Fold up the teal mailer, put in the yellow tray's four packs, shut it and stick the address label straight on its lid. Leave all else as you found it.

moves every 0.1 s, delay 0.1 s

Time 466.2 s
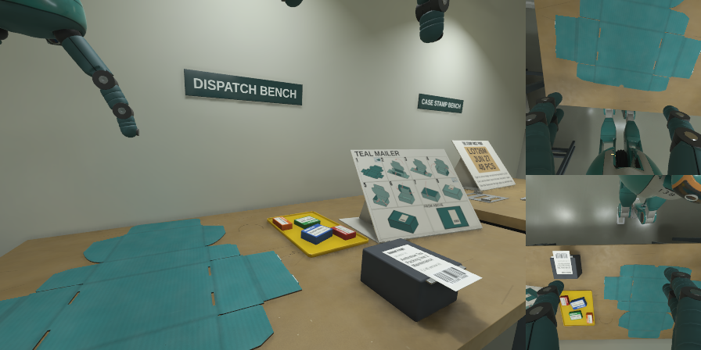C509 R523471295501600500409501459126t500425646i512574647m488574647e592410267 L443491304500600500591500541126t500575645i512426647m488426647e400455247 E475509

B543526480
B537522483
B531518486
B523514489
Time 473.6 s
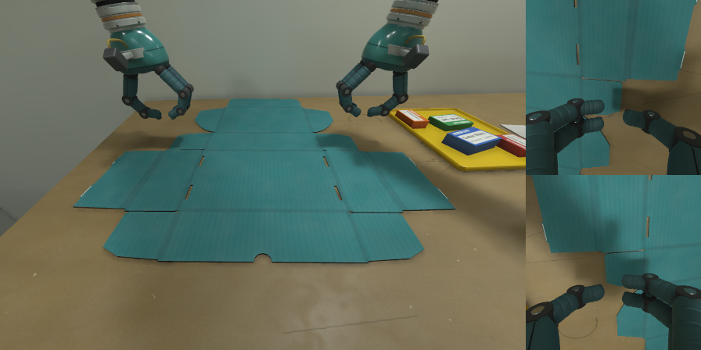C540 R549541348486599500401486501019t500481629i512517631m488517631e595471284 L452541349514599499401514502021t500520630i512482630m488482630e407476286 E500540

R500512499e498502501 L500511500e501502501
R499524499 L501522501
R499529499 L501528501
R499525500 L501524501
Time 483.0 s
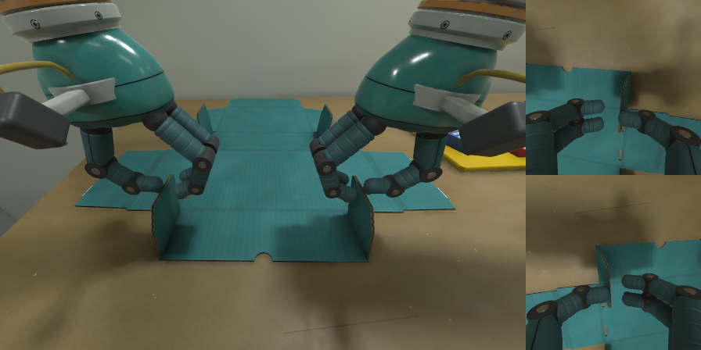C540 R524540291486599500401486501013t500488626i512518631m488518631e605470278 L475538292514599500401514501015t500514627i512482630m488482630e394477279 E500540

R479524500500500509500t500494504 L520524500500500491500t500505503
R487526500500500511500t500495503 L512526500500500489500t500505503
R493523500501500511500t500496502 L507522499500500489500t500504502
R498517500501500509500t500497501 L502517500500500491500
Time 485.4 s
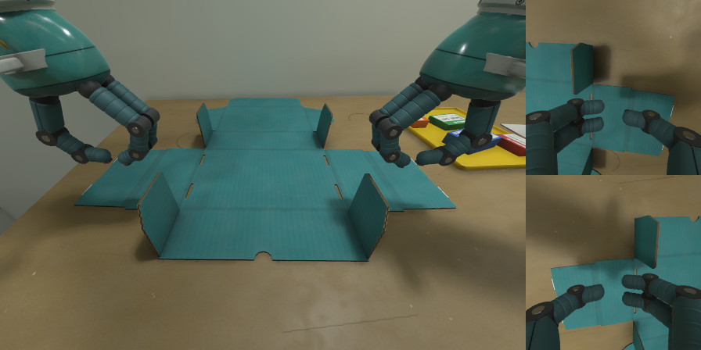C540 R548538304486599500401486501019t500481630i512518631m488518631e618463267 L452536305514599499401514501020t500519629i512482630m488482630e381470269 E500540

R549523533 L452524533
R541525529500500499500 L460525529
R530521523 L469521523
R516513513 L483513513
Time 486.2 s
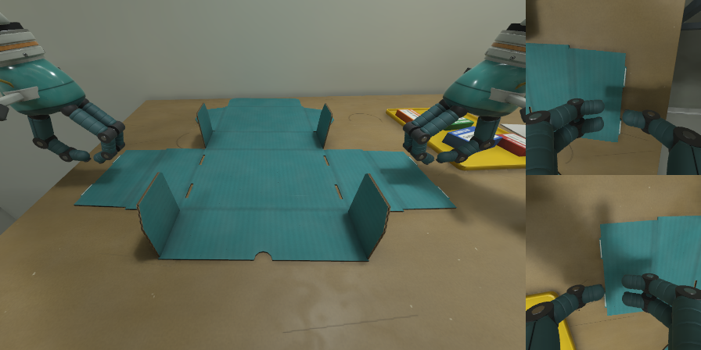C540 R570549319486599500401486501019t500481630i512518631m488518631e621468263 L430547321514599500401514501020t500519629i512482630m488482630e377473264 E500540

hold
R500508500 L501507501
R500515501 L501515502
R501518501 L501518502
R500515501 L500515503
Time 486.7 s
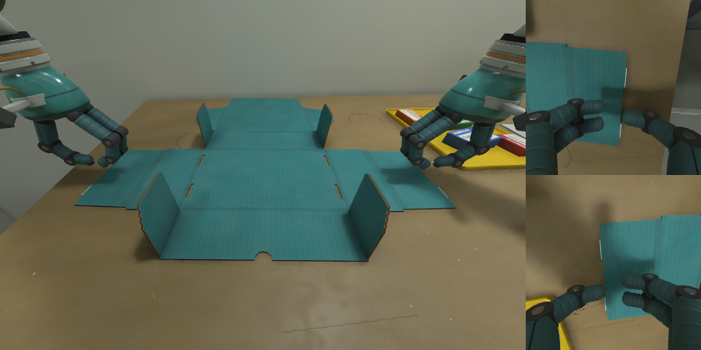C540 R570552319486599500401486501019t500481630i512518631m488518631e621470264 L431550321514599500401514501020t500519629i512482630m488482630e378475264 E500540

R500511500e497502502 L500511501
R500507500 L501507500
R498503500 L502503500
R496503499 L503502499
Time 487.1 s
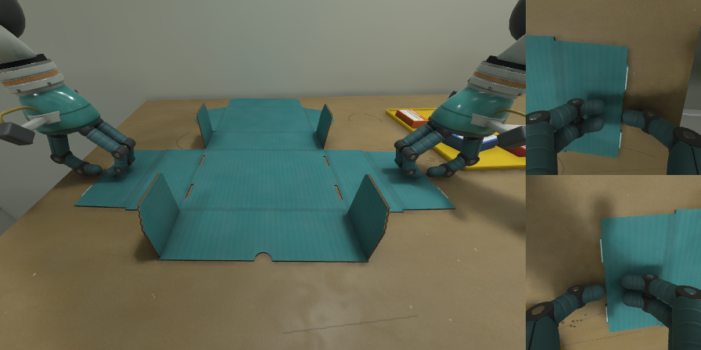C540 R570557320486599500401486501019t500481630i512518631m488518631e620472264 L431555322514599500401514501020t500519629i512482630m488482630e379478265 E500540

R495501500 L505500500
R495501500 L505499500
R495500500 L505499500
hold
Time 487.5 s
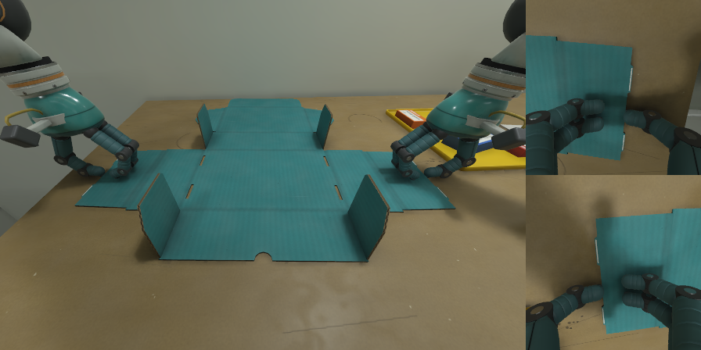C540 R569558320487599500401487501020t500480629i512518631m488518631e619472265 L432556322514599500401514501022t500521630i512482630m488482630e380479265 E500540

R497499500 L503498500t500497499
R498496500 L502495500t500496499
R497492500t500503499 L503491501
R496487500 L504488501t500495498
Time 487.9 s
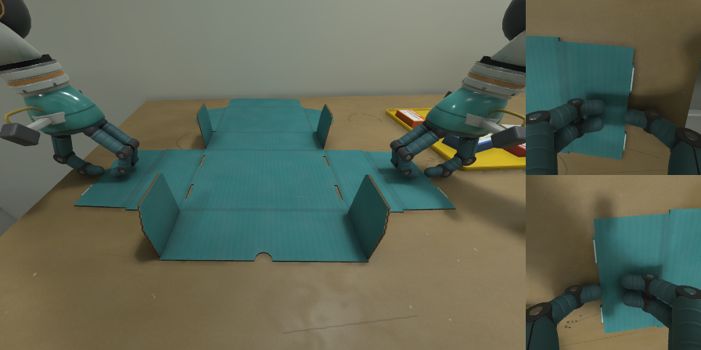C540 R568557320487599500401487501022t500478631i512518631m488518631e619472265 L432555322514599500401514501023t500522630i512482630m488482630e380478265 E500540

R493483500t500504498 L506484500e500489503
R491480500t500505498 L508480500t500494497
R486478500500500501500t500507497 L513478500
R482478500t500508497 L518478500t500493497
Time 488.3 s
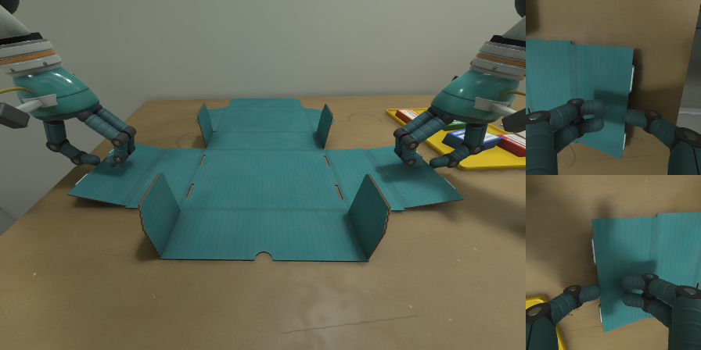C540 R567551320487599500401487501023t500477631i512518631m488518631e620469265 L433548322513599500401513501023t500522631i512482630m488482630e379474266 E500540

R477480500t500509496 L523481500t500493497
R473483500 L526484500t500493497
R470488500t500509497 L528489500
R471494500 L528493500
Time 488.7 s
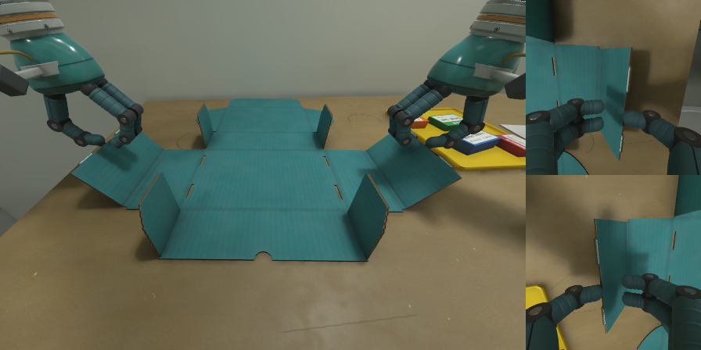C540 R560542320487599501401487502019t500481628i512518631m488518631e618466267 L441539322513599501401513501019t500518628i512482630m488482630e382471269 E500540

R475498500t500502501 L525497500t500498501
R480499500t500499503 L520498500t500500502
R491500500t500497504 L509500500t500502503
R503500499t500496504 L497501501t500503503
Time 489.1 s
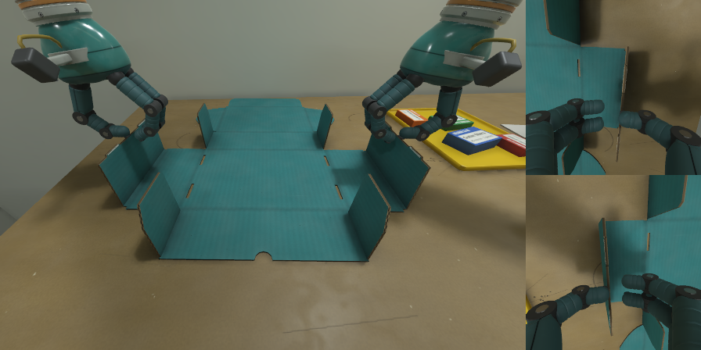C540 R550539320486599500401486501013t500487626i512518631m488518631e613466272 L451537322514599500401514501015t500514627i512482630m488482630e387472274 E500540

R515502499t500495504e508495493 L485502501t500503503
R522505499t500495504 L477505500t500504503
R525509499t500495504 L475509500t500504503
R524511499t500495504 L476510500t500504503
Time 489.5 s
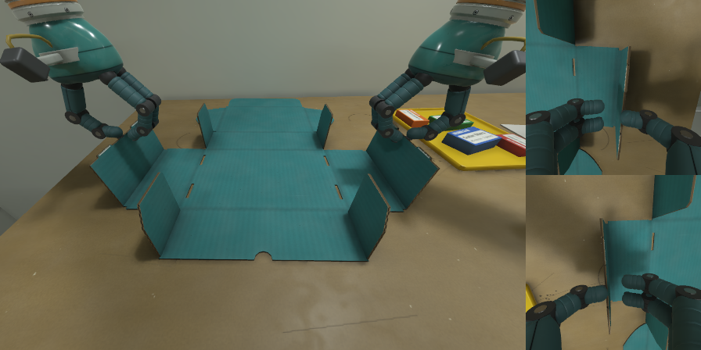C540 R555539320486599501401486501016t500484628i512518631m488518631e616465270 L446537322514599500401514501017t500516628i512482630m488482630e384472271 E500540

R520506500t500495504 L480505500t500503503
R516496500 L483495501t500501500
R506483500500500502500t500500499 L493483500500500498500
R496476499500500505500t500502498 L504477499500500496500t500499498
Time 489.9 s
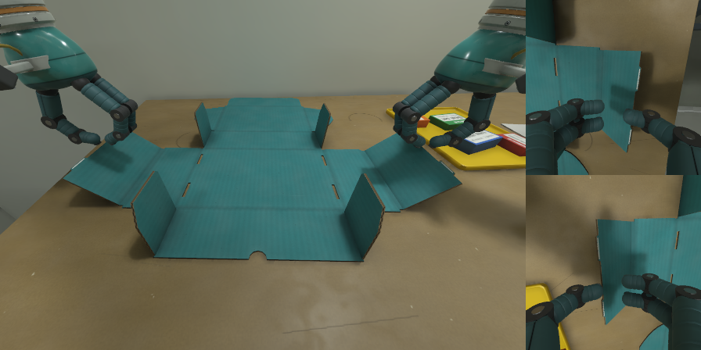C540 R563541320486599500401486501021t500479632i512518631m488518631e620464265 L437538322514599500401514501021t500520631i512482630m488482630e380471267 E500540

R489471500500500507500 L511471500500500493500t500499499e498487499
R487472500500500507500 L514472500499500492500
R491482500500500505500 L509482500
L504494500500500498500
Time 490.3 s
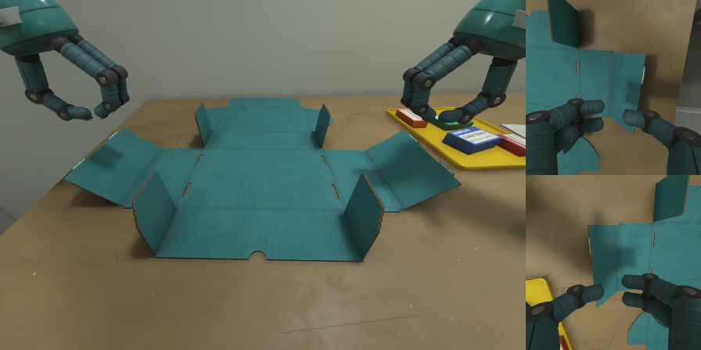C540 R560530320478597501403478501020t500481630i512518631m488518631e621461264 L441527322523597500403523501020t500519630i512482630m488482630e379466266 E500540

hold
hold
Li500500501m500500501
Lt500506506i500494506m500494506
Lt500521515i500477516m500477516
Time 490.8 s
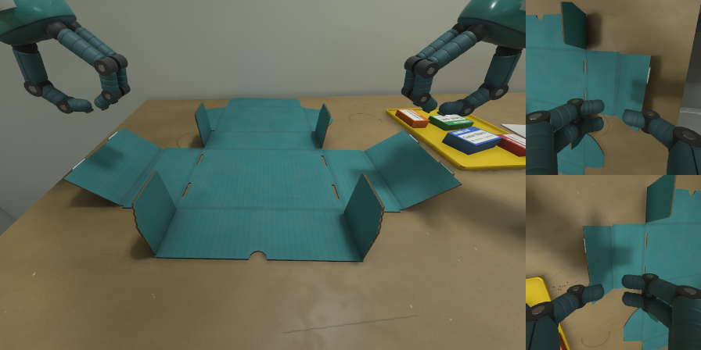C540 R559528320476597500403476501020t500481630i512518631m488518631e621460263 L442526322524597500403524501021t500519630i512481631m488481631e378466266 E500540

Lt500542517i500457516m500458516
Lt500546510i500453509m500453509
hold
Lt500518497i500484498m500484498
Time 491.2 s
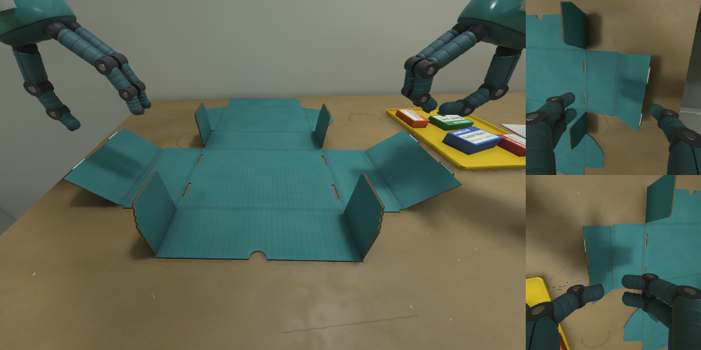C540 R559528320476597500403476501020t500481630i512518631m488518631e621460263 L442526322524597500403524501111t500564648i512435649m488436649e378466266 E500540

hold
Li500498499m500498499
Ri500501500m500501500
Rt500494506i500507506m500507506
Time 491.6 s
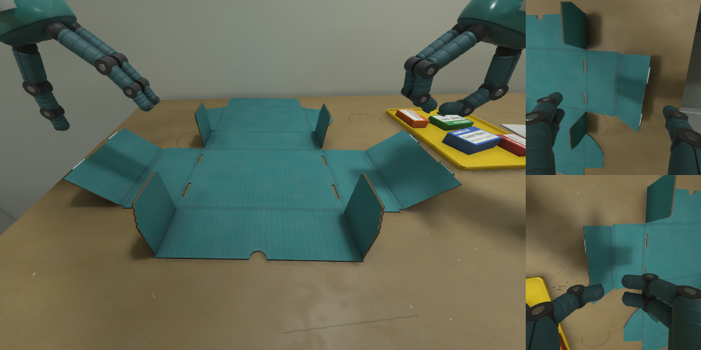C540 R559528320476597500403476501020t500481630i512518631m488518631e621460263 L442526322524597500403524501126t500575646i512426647m488427647e379466266 E500540

Rt500479514i500524515m500524515
Rt500457516i500543516m500543516
Rt500454509i500547509m500547509
hold
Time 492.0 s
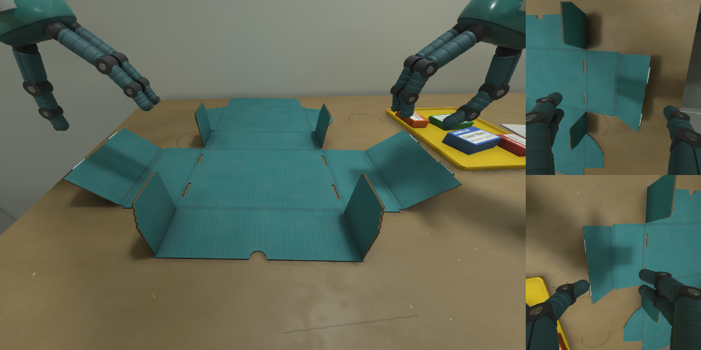C540 R559528320476597500403476501082t500451647i512550648m488550648e621460263 L442526322524597500403524501126t500576645i512426647m488426647e379466266 E500540

Rt500483498i500516498m500516498
hold
hold
R491501493494506504500t500504500i500497500m500497500 L514500499495486498500t500495500i500504500m500504500
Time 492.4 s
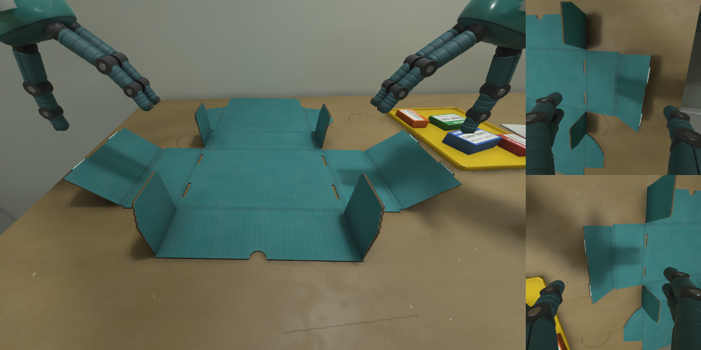C540 R559528320476597500403476501126t500426646i512573647m488573647e621460263 L442526322524597500403524501126t500576645i512426647m488426647e379466266 E500540

R483502486487513508500t500512500i500488500m500488500 L530500498489472495500t500488500i500512500m500512500
R477504480481518511500 L541501498486462493500t500488500i500512500m500512500
R473504476477522514500t500510499i500490499m500490499e500509500 L548501498485457492500t500490500i500511500m500511500
R469505473475525516500t500507499i500490499m500490499e502512496 L553500496485457492500t500493500i500511500m500511500e517506515
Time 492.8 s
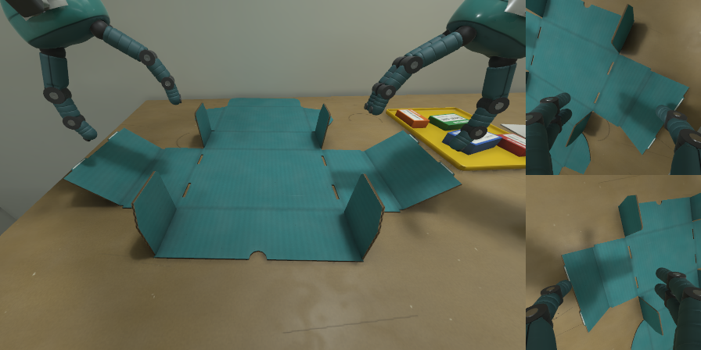C540 R551529313462592487410467527108t500437646i512562647m488562647e621463264 L455526321532595497414528457108t500564646i512438647m488438647e382468270 E500540

R468505470473527517500t500506500i500489500m500489500e505516492 L555501496485458492500t500494500i500511500m500511500
R468505470472527518500t500505500i500488500m500488500e508519488 L556503498486462493500t500495500i500511500m500511500
R469506470473527518500t500506500i500495500m500495500 L558510500487466493500t500494500i500511500m500511500
R471505473476524516500t500507500i500495500m500495500 L560520503489468494500t500493500i500504500m500504500
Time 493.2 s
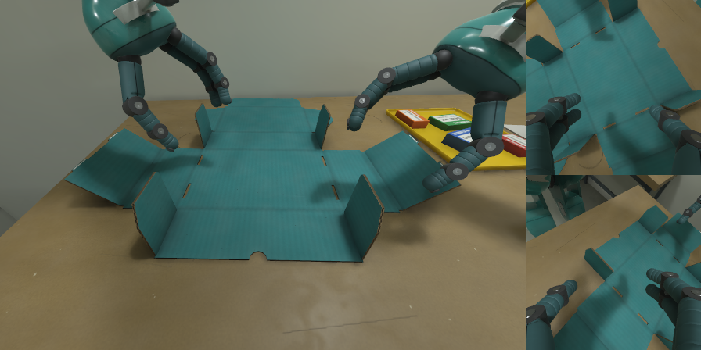C540 R536531300433570475439468572088t500444646i512549647m488549647e623469261 L479527320544590499457520412088t500556646i512451647m488451647e391472277 E500540

R473504475479521514500t500508500i500496500m500496500 L561531504490470495500t500492500i500504500m500504500
R478504480483517511500t500500501i500496500m500496500 L549536504492478496500t500491500
R484503485487512508500t500511500i500487499m500487499 L532536503495486497500t500496500i500506500m500507500
R491501491493507505500t500503500i500499500m500499500 L514532502498492498500t500500499i500502500m500501500
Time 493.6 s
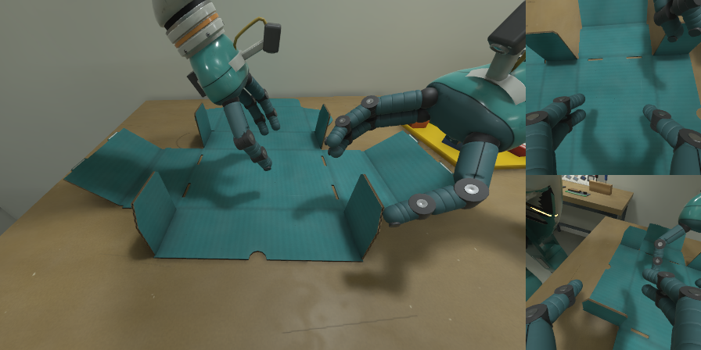C540 R525532290415549480468484593078t500450646i512545647m488545647e626477255 L502540321550587504493509401073t500547646i512456647m488456647e406482284 E500540

Rt500501499i500501500m500501500 L503527500t500498500e505512498
Rt500498499i500505500m500505500 L499521500t500493499i500505499m500505499
Ri500503500m500503500 L500517500t500483498i500513498m500513498
L500513500t500499500i500498500m500499500
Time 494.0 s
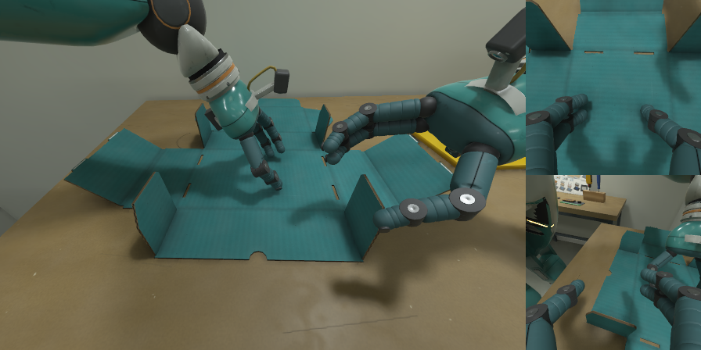C540 R523532289413546481472486595073t500453645i512543646m488543646e627479253 L505550322550586505498508400065t500542645i512461646m488460646e410488284 E500540

L498512500500500501500t500504501m500495501
L498513499t500507501m500493501
Lt500508501m500491501
Lt500509501m500490501
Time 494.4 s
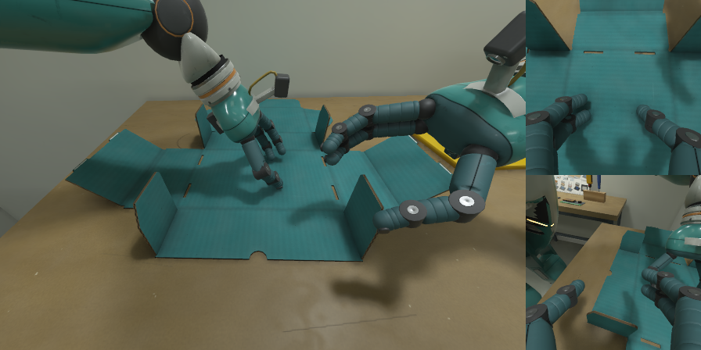C540 R523532288413546481472486595074t500454645i512545647m488545647e627479253 L505551322551586506498508400061t500539645i512458647m488463646e411490284 E500540

Lt500510501m500489501
Lt500511502m500488502
Lt500512502m500487502
R500499502 Lt500512501m500488501
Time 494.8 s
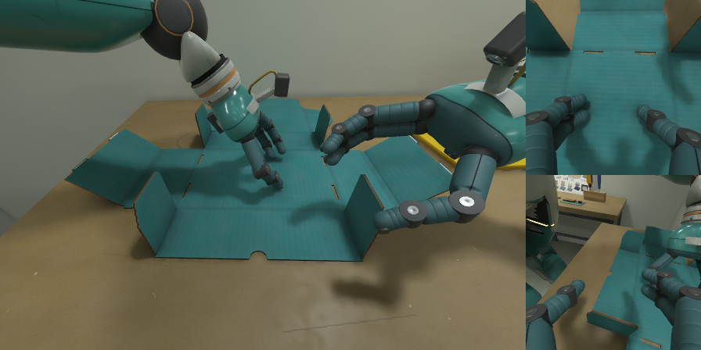C540 R523532288413546481472486595074t500454645i512545647m488545647e627480253 L505551322551586506498508400064t500540645i512457647m488459646e411489284 E500540

Lt500513501
R500499502 Lt500513501
Lt500513501
Lt500514501m500497500
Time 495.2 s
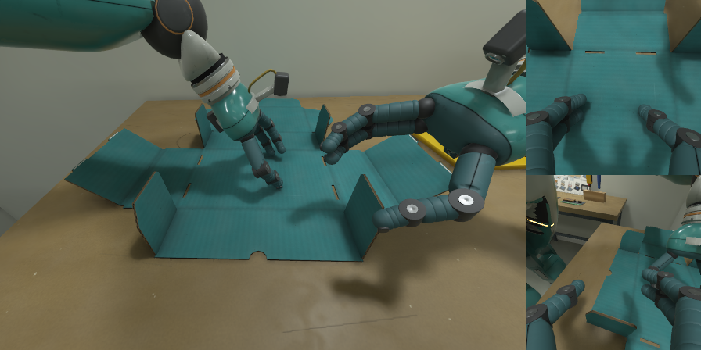C540 R523532289413546481472486595074t500454645i512545647m488545647e627479253 L505551323551586505498507400069t500541645i512457647m488452647e411489284 E500540

Lm500499500
R499508501 Lt500515500
R496523500e494512504 Lt500508501i500501500m500497500
R494533499e492518505 Lt500499500i500504500m500503500
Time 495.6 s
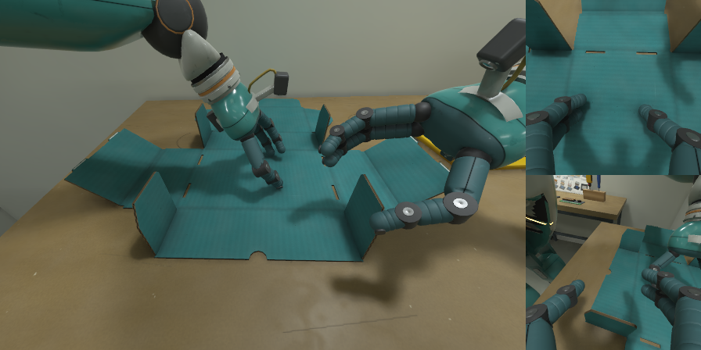C540 R523534289413546481472486595074t500454645i512545647m488545647e626480253 L505551323551586505498507400070t500542645i512457647m488452647e411489284 E500540

R495534499 Lt500493499i500507499m500506500
R497526501 Lt500492499i500507499m500510500
R498513505 Lt500496500i500503500m500510500
R499503508 Lt500500501i500499500m500510500
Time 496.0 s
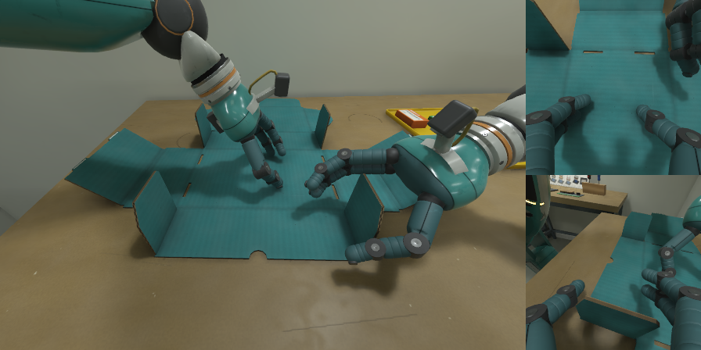C540 R521547289413546481472486595074t500454645i512545647m488545647e623488255 L505551322551586505498507400064t500538644i512464646m488450646e411489284 E500540

R500498509501499502500 L498512500t500501501i500497500m500508500
R499493509501496506500 Lt500502501i500496500
R498489509502494510500 Lt500503501m500505500
R499483512505494514500t500502501 Li500497500
